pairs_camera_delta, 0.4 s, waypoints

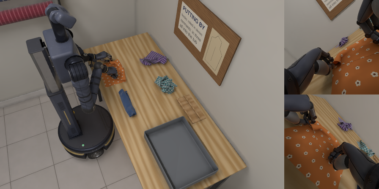R -247 -151 1875, 1 60 80, 80 -48 36, 0, tips 14 49 120, 21 55 125, 4 55 124, -13 52 121, -27 54 109. L -278 -291 1972, 56 33 76, -75 58 31, 0, tips 14 -49 120, 22 -58 125, 4 -52 123, -12 -51 121, -27 -53 110. Base. Camera 1414, 1 -61 -79

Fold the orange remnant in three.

R: position x=+10 y=+0 z=-11 rotation rx=+0.2 ry=+1.3 rz=+0.6 thumb thumb_x=+5 thumb_y=+22 thumb_z=-13 index index_x=-1 index_y=-17 index_z=-7 middle middle_x=+1 middle_y=-7 middle_z=-3 ring ring_x=+0 ring_y=-1 ring_z=+0 little little_x=+0 little_y=-1 little_z=+0 | L: position x=+1 y=-4 z=-4 rotation rx=-0.5 ry=-1.3 rz=+1.0 thumb thumb_x=+5 thumb_y=-22 thumb_z=-13 index index_x=-2 index_y=+18 index_z=-8 middle middle_x=+0 middle_y=+4 middle_z=-3 little little_x=+0 little_y=+0 little_z=+0 | base forward=+0 left=+0 turn_left=+0.0
